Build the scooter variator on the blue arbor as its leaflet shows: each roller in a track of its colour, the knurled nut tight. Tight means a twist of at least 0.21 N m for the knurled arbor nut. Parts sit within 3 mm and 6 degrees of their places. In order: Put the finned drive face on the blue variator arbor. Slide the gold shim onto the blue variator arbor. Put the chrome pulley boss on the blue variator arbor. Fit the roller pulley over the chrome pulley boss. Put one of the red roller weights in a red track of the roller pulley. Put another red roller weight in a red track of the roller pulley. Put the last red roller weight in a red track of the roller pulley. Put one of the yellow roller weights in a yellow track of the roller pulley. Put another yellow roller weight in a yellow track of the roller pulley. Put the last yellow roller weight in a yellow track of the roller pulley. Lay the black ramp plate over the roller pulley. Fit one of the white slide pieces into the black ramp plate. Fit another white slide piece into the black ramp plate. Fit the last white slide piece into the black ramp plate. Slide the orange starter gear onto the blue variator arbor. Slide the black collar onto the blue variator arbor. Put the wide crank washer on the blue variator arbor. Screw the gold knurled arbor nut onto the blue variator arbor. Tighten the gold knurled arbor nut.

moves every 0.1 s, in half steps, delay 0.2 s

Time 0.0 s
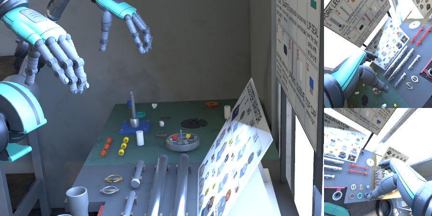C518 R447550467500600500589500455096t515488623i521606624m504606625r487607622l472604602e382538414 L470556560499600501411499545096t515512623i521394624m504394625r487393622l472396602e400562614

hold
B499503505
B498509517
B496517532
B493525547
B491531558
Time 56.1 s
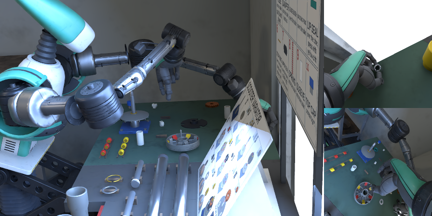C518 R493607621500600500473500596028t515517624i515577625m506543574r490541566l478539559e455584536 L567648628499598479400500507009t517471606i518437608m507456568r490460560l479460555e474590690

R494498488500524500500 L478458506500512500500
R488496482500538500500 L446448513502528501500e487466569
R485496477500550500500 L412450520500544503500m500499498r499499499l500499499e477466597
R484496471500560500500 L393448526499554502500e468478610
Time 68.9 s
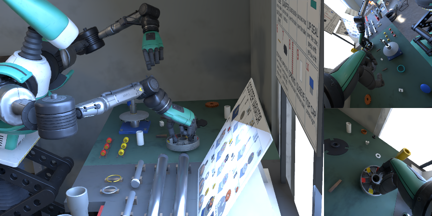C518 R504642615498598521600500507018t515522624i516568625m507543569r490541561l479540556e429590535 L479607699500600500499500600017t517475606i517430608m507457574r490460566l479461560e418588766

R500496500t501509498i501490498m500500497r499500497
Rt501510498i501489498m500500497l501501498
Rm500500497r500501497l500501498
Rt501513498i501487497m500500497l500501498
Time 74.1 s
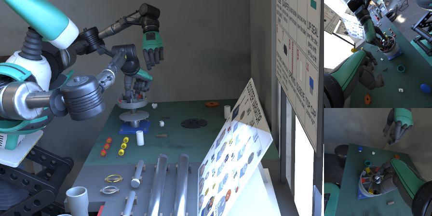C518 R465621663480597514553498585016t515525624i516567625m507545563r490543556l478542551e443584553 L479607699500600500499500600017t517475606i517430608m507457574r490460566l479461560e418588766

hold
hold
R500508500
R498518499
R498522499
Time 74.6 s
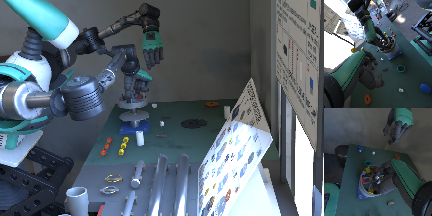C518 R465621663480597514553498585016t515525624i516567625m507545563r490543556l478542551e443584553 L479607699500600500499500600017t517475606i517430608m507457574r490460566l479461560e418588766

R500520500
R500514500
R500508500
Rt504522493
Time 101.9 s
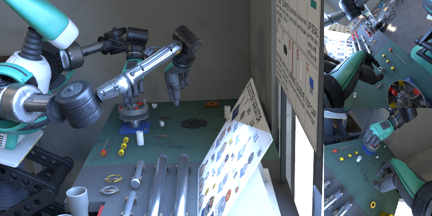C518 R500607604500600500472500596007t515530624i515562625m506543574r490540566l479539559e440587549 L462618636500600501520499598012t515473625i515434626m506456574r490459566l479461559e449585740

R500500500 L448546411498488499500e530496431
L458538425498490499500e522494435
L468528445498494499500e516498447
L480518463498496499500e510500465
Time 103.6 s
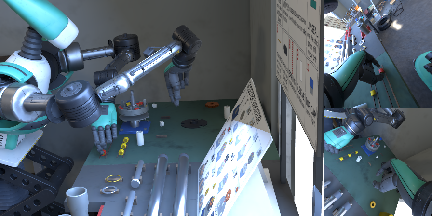C518 R500607604500600500472500596007t515530624i515562625m506543574r490540566l479539559e440587549 L441644610500600500509500600012t515473625i515434626m506456574r490459566l479461559e459588716

hold
hold
Lt500496500i500504500
Lt500493500i500506500
Li500506500
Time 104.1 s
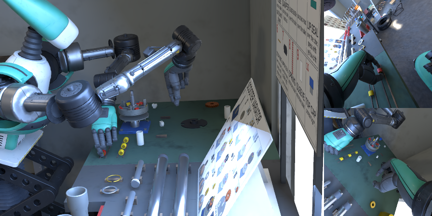C518 R500607604500600500472500596007t515530624i515562625m506543574r490540566l479539559e440587549 L441646610500600500509500600012t515473625i515434626m506456574r490459566l479461559e459588716

Lt500494500i501506500
Lt500495500i501506500
Lt500498499i500503499
Lt501494497i501507497m500500499r500500499
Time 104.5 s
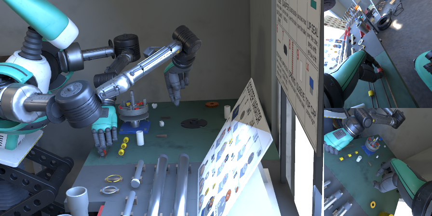C518 R500607604500600500472500596007t515530624i515562625m506543574r490540566l479539559e440587549 L441646610500600500509500600003t515466625i516441626m506456574r490459566l479461559e459588716

Lt501489496i502511496m500500497r500500497l500500497
Lt502487496i502511496l501500497
Lm500500497r500500497
Lm500500497r500500497l501499498
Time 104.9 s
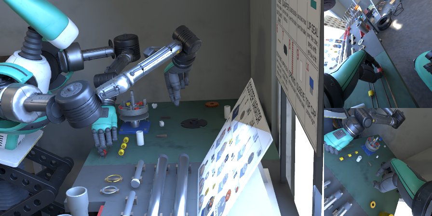C518 R500607604500600500472500596007t515530624i515562625m506543574r490540566l479539559e440587549 L441646610500600500509500600001t515466624i516442625m506456572r490459564l479460557e459588716

Lm500500497l500500498
Lm500500497r500500497l500500498
L498496499m500500497l500500498
L502476494m500500497r500499497l500499498
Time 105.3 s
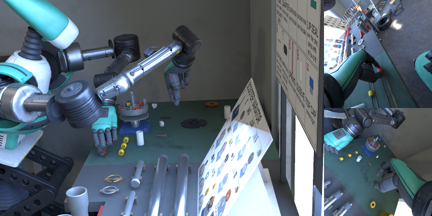C518 R500607604500600500472500596007t515530624i515562625m506543574r490540566l479539559e440587549 L441646610500600500509500600001t515465624i516442625m506456569r490459560l479460555e459588716

L509452487
L526430467500498500500m500500497l500499498
L542416449500492500500r499499498e503462458
L552402444498484499500e499450453
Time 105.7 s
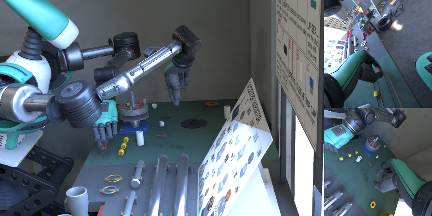C518 R500607604500600500472500596007t515530624i515562625m506543574r490540566l479539559e440587549 L443639608500600500509500600001t515465624i516442625m506456566r490459557l479459552e459586715

L559394452500476497500e494444457
L556388466501466496500e488438465
L550390482499454494500e481430474
L549422503500440493500e477434494
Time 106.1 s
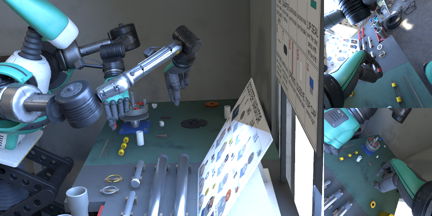C518 R500607604500600500472500596007t515530624i515562625m506543574r490540566l479539559e440587549 L455617597501600500494500600001t515465624i516442625m506456564r490458556l478459551e459577706

L552460523502432494500e477442505
L554486531502428494500e477448505
L547496534503426492500
L530500534505426494500
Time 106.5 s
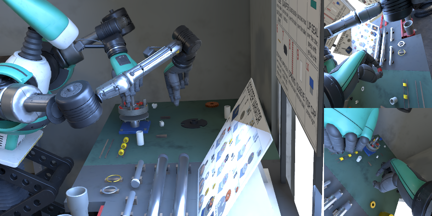C518 R500607604500600500472500596007t515530624i515562625m506543574r490540566l479539559e440587549 L466603598504600503450499587001t515465624i516442625m506456564r490458556l478459551e455563703

L518502537506428495500
L505502548508428496500e474460481
L494500560508426499500e473460483
L488500568507426500500e477468488
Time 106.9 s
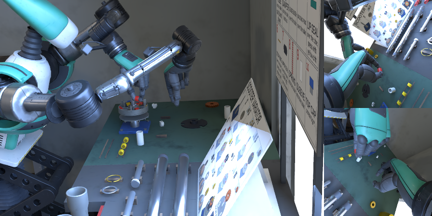C518 R500607604500600500472500596007t515530624i515562625m506543574r490540566l479539559e440587549 L473603607504600509412499548001t515465624i516442625m506456564r490458556l478459551e450554701

L487500569507428500500
L488502572509428501500
L486502574510428503500
L486504574510426503500e489488495
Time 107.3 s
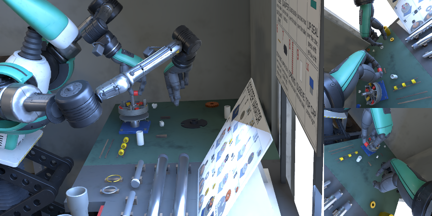C518 R500607604500600500472500596007t515530624i515562625m506543574r490540566l479539559e440587549 L470603621498599514400498495001t515465624i516442625m506456564r490458556l478459551e445547699

L485506573509426504500e492490501
L482508573508428506500e497496508
L481512575508428506500e500500517
L480518576506426505500e503504524
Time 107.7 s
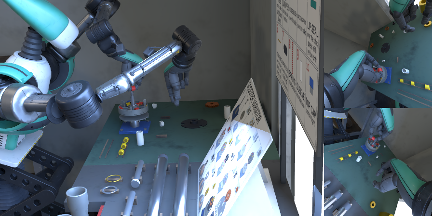C518 R500607604500600500472500596007t515530624i515562625m506543574r490540566l479539559e440587549 L467604637487598515418498443001t515465624i516442625m506456564r490458556l478459551e443545699

L477522577505426506500e501502533
L475524576506428509500e489490536
L475530573503432510500e482486536
L479548556501448508500e495500531
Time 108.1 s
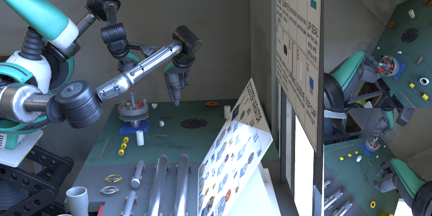C518 R500607604500600500472500596007t515530624i515562625m506543574r490540566l479539559e440587549 L462607653477597509460499408001t515465624i516442625m506456564r490458556l478459551e443544704

L487562535501466506500
L493556517502482504500
L497538505
L499518502
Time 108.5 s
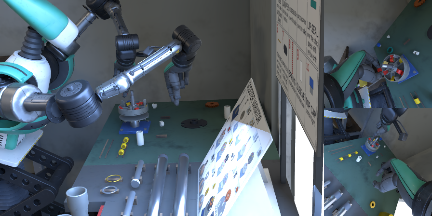C518 R500607604500600500472500596007t515530624i515562625m506543574r490540566l479539559e440587549 L458618663471596502494500400001t515465624i516442625m506456564r490458556l478459551e442544711

hold
hold
hold
hold
L495510504500504500500
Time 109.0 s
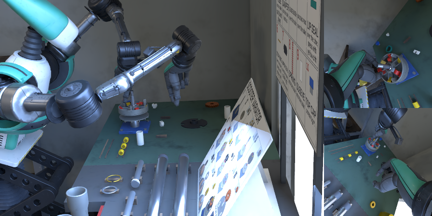C518 R500607604500600500472500596007t515530624i515562625m506543574r490540566l479539559e440587549 L458621663471596502495500400001t515465624i516442625m506456564r490458556l478459551e443546711

L490522507500508500500
L493526507
L498524503
L499520502
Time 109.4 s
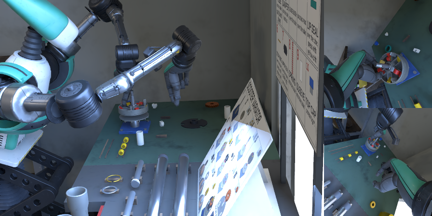C518 R500607604500600500472500596007t515530624i515562625m506543574r490540566l479539559e440587549 L457624664471596503491500400001t515465624i516442625m506456564r490458556l478459551e444547711

L497516500
hold
L500508500
hold
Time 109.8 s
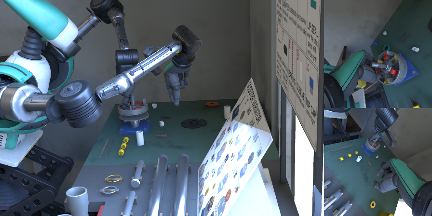C518 R500607604500600500472500596007t515530624i515562625m506543574r490540566l479539559e440587549 L457628664471596503491500400001t515465624i516442625m506456564r490458556l478459551e445548711

L499508502
L499506502t503489497m500499499r500499500l500499500
L499492502
L497478500
